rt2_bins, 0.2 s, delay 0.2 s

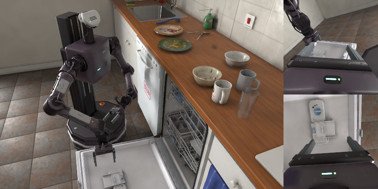R 409 -419 150, 21 -28 -94, -71 -71 5, 110. L 282 -177 266, -15 -95 -27, -86 26 -45, 110. Camera 1044 -1098 1352, -38 71 -59, 88 47 0

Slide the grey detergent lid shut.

1 128 128 128 128 128 128 0 128 128 128 128 128 128 0
